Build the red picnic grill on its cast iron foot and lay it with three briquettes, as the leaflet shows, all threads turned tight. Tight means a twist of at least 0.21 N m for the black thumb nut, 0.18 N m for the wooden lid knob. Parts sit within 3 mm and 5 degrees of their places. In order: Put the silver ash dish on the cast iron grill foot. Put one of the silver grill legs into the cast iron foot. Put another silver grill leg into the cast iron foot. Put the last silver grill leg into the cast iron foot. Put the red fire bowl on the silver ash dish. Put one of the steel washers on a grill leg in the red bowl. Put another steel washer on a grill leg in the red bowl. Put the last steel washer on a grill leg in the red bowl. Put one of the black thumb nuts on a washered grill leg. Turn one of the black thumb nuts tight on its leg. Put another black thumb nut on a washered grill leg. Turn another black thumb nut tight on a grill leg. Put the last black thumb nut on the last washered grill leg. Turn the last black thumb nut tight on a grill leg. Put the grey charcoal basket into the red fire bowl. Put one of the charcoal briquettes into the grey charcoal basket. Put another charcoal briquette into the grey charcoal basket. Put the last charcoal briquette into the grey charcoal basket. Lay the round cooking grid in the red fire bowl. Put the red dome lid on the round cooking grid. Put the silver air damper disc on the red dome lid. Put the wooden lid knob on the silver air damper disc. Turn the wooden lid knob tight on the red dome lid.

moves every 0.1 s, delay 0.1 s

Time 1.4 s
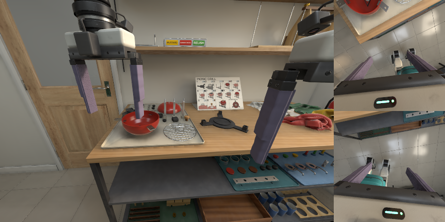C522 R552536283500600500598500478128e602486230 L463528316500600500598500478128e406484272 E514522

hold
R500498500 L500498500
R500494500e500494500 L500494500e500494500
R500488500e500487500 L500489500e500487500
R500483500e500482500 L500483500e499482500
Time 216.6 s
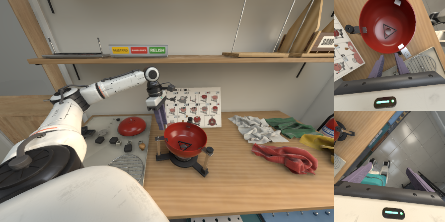C530 R574532241500600500565500424128e583483168 L487591370521598496481500402039e411541334 E550530

L460508533500472496500
L460509533501472496500
L459509533501472497500
L459509533501472497500
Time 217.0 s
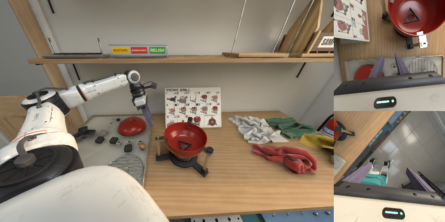C530 R574532241500600500565500424128e583483168 L469595384526596506525500403039e400540326 E550530

Re501500500 L459509533502472496500e486502486
L459509534502472496500
L459508534503472497500
L458509533503472498500
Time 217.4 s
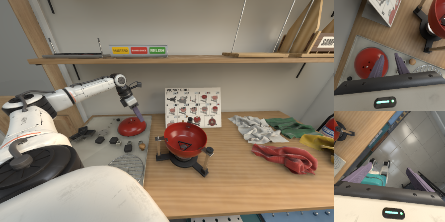C530 R574532241500600500565500424128e584484168 L450599399526594520563499423039e395540320 E550530

L457508534503472498500
L457508534503472498500
L456508533504472498500
L456508533505472499500
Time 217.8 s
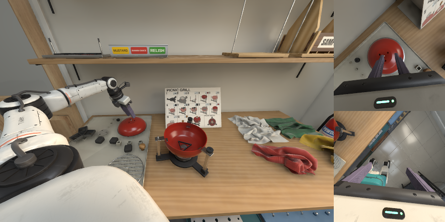C530 R574532241500600500565500424128e584484168 L430603414517592534590499457039e395540320 E550530

L456508533504472499500
L457509533504472499500
L456510533505471500500
L457513531505471501500
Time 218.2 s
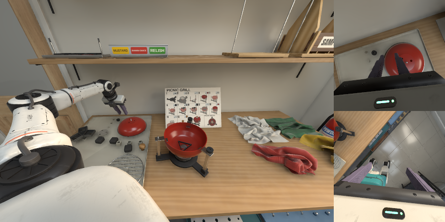C530 R574532241500600500565500424128e584484168 L410607428501590544600499500039e399540325 E550530

L462520527504471502500
L469527521504472502500
L480526514504479501500
L490520507502486501500
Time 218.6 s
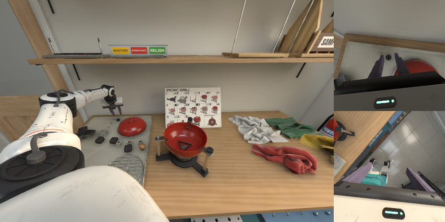C530 R574532241500600500565500424128e584484168 L396617437482587545592499539039e409544333 E550530

L497511502501493501500
hold
hold
L500500500
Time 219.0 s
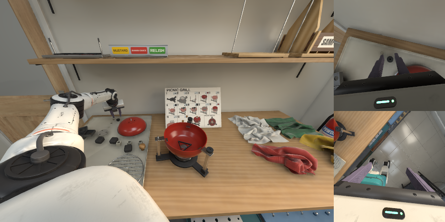C530 R574532241500600500565500424128e584484168 L395619438478587545590499545039e411545334 E550530

hold
L500502500
L500510500
L501518500
L501520501500501500500
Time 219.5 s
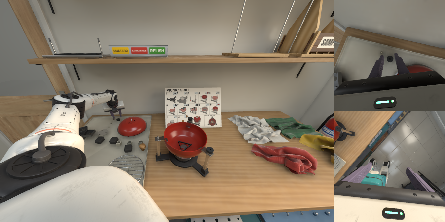C530 R574532241500600500565500424128e584484169 L395624438478587545590500544039e412546335 E550530

L500517501500501500474
L500510500
hold
hold
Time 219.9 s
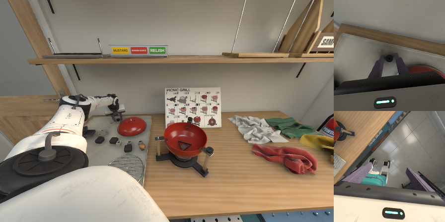C530 R574532241500600500565500424128e584484168 L395629438478587545590500543030e414548336 E550530

hold
hold
L500498500
L500489500500502500500
L502478499500506500500
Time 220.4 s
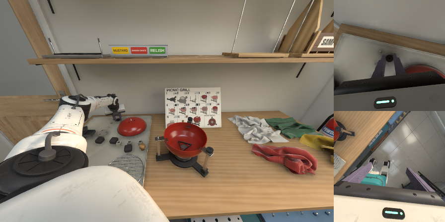C530 R574532241500600500565500424128e584484168 L395628438479587545590500543027e413547336 E550530

L510469492499514500500
L520465484500521500500
L529471475500523500500e463488469
L536480468500523500500e467494469
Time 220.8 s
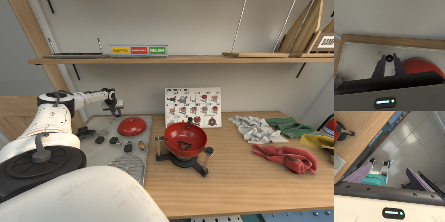C530 R574532241500600500565500424128e584483169 L403612432491587549599500516027e400540325 E550530

L540485465500523500500
L540486463499523499500
L540487463499523499500
L540487463499523499500
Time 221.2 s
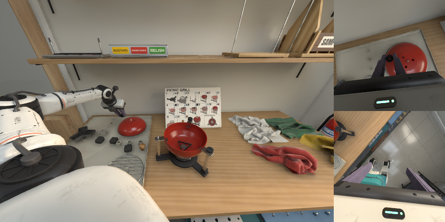C530 R574532241500600500565500424128e584484169 L418606418507586550599501486027e389538312 E550530

L540486463499523500500e489502483
L540486462499523500500
L540487462499523499500
L540487462499523499500
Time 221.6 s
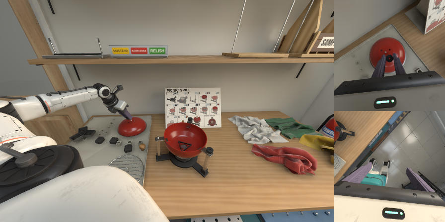C530 R574533241500600500565500424128e584484168 L436601402523586545588501453027e385538305 E550530

L540486462499523500500
L540486461499523500500
L539486461499523499500e499504498
L539486462499523499500e500506501
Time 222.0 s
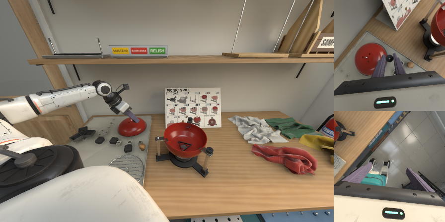C530 R574533241500600500565500424128e584484169 L456593383538586532563501423027e384538302 E550530

L539486461499523500500e503503506
L539485461499522500500e505501510
L538486461499522500500e506504513
L537486462499523499500
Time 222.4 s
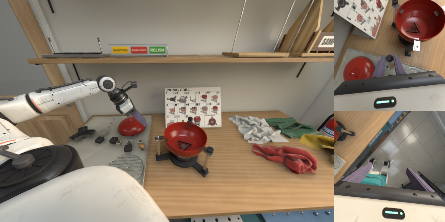C530 R574532241500600500565500424128e584483168 L471587368546587519538501407027e385540306 E550530

L535491463499522499500
L532496466500521500500
L523504475500516500500
L513509485499511500500
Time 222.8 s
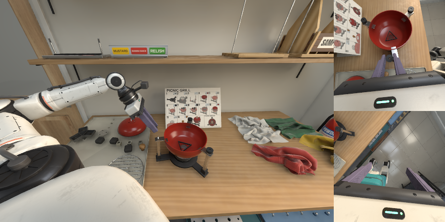C530 R574533241500600500565500424128e584484168 L486585352549587503505501400027e389540313 E550530

L506507493499506499500
hold
hold
L500500500
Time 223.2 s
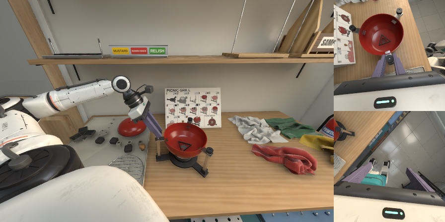C530 R574533241500600500565500424128e584484168 L488587350550586499498500400027e390540314 E550530

hold
L498502500501500501500
L496503500
L496504499500500501500
L497505500
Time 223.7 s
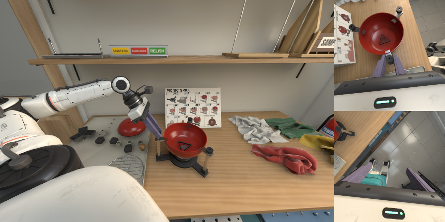C530 R574533241500600500565500424128e584484168 L487588350549587499498501400027e389540313 E550530

L499505500
L500505500
L500506500
L500508500
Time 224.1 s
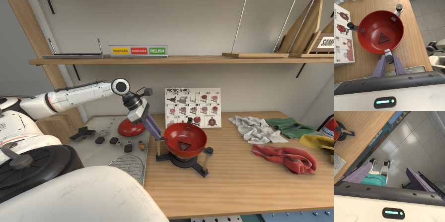C530 R574533241500600500565500424128e584484169 L487589350549587499498501400027e389540312 E550530

L500500500
hold
hold
hold
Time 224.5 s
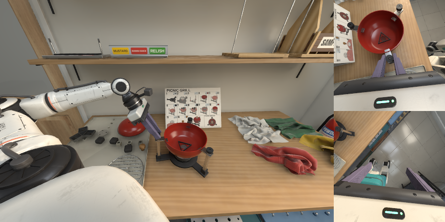C530 R574533241500600500565500424128e584484168 L487589349549587499498500400027e389540312 E550530

hold
hold
hold
L500498500
L500497500
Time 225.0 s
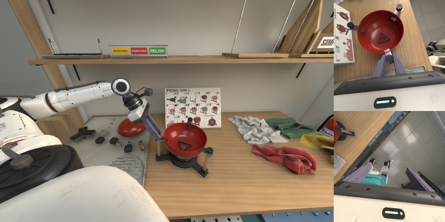C530 R574533241500600500565500424128e584484168 L487589350549587499498500400027e389540313 E550530

hold
L501501500500500499500
L501503500
L500505500
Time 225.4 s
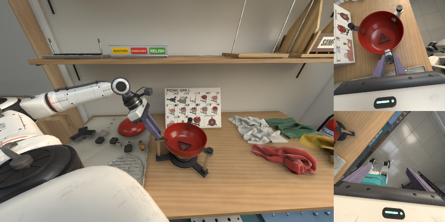C530 R574533241500600500565500424128e584484168 L487589350550587499498500400027e389540312 E550530

L500506500
L500506500
L500504500
hold
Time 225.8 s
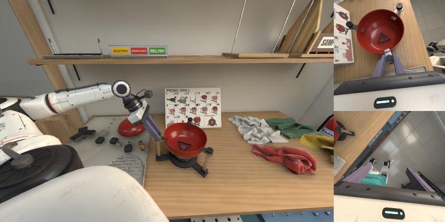C530 R574533241500600500565500424128e584484168 L487592350550587499498500400027e389540312 E550530

hold
L500500500500508500500
L500500499500516500500
L500501499500523500500
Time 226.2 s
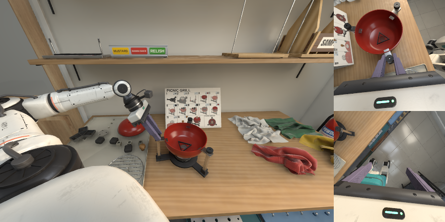C530 R574533241500600500565500424128e584484168 L487592349549587493486500401027e391540314 E550530

L499501499500530500500
L499501499500535500500
L499501499501537500500
L499501499501538500500
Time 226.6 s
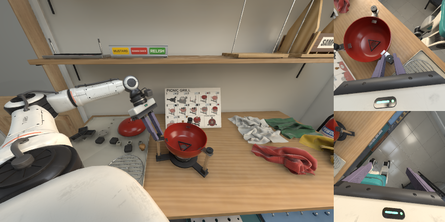C530 R574533241500600500565500424128e584484168 L487592349539587469439500421027e400540325 E550530

L498501500501538500500
L498501500501538500500
L498501501501538500500
L498500501501535500500
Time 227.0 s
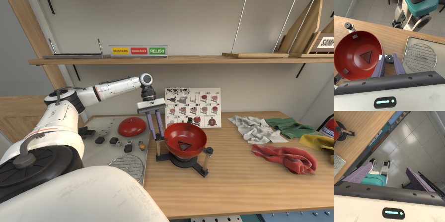C530 R574533241500600500565500424128e584484168 L486592349515587452405500469027e415542337 E550530

L498500501501532500500e528499515
L499500502501526500500
L499500502501518500510
L499500502501509500508
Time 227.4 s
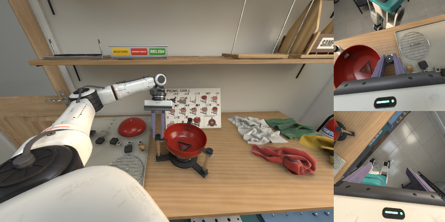C530 R574534241500600500565500424128e584484168 L485592349495587450400500509027e425543342 E550530

hold
L500500501500500499500
L500500500500499499500
L501499499501491500500
